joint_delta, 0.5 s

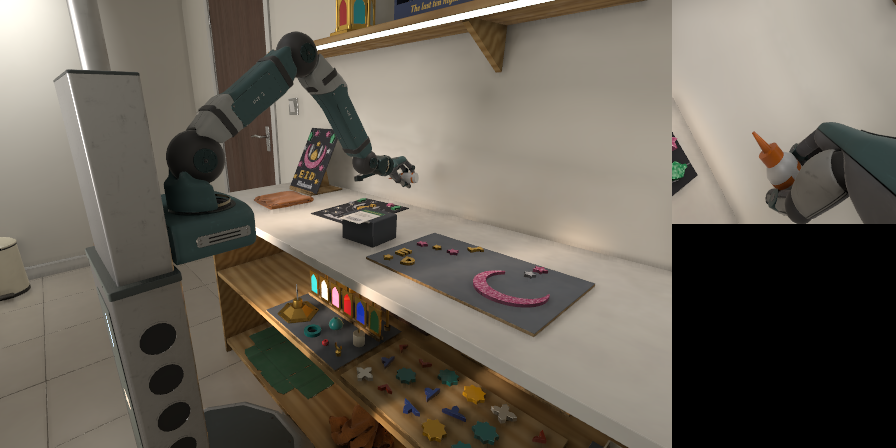R joints 1 45 102 -42 -17, 769 -8 122, 63 -19 -75, 78 22 59, 7, tips 15 34 123, 20 55 124, 4 55 124. Torso joints 615. Base. Camera -206 -765 379, 61 72 -32, 76 -65 -2

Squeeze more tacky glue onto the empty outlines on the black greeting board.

R596527499470894494t502511497i500491497m500499500 B500500500
